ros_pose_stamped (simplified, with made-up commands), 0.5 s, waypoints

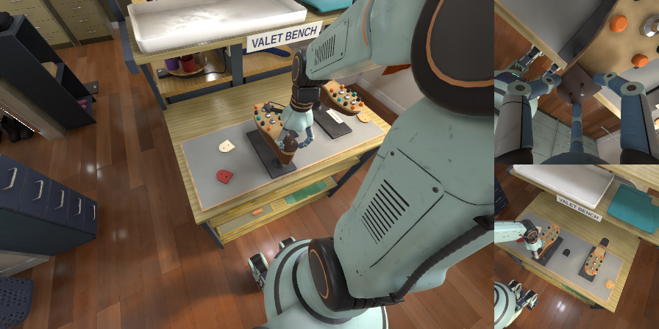R 337 -113 189, -1 1 -100, 25 -97 -1, 58, tips 0 -36 147, 32 18 147, -33 20 146. Base. Camera 37 181 661, 49 -22 -84, -41 -91 0
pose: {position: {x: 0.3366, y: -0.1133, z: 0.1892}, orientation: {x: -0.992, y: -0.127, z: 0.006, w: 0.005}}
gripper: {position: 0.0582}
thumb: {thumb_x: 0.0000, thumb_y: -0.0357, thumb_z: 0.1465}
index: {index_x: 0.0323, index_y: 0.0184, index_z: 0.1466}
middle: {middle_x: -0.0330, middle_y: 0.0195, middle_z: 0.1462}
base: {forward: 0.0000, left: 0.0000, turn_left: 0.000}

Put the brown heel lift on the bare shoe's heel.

pose: {position: {x: 0.3367, y: -0.1132, z: 0.1860}, orientation: {x: -0.992, y: -0.127, z: 0.005, w: 0.004}}
gripper: {position: 0.0434}
thumb: {thumb_x: 0.0000, thumb_y: -0.0329, thumb_z: 0.1456}
index: {index_x: 0.0282, index_y: 0.0171, index_z: 0.1460}
middle: {middle_x: -0.0298, middle_y: 0.0171, middle_z: 0.1462}
base: {forward: 0.0002, left: 0.0000, turn_left: 0.000}
